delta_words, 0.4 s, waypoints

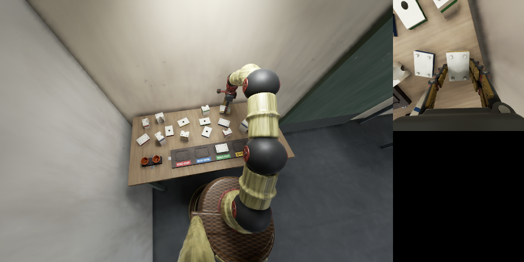R 235 835 680, 0 100 0, 15 0 99, 57. Camera 1721, 0 87 49, 100 0 0

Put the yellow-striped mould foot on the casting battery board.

R right 8 up 47 near 155 tipnear 2 ccw 8 tipleft 1 close 8
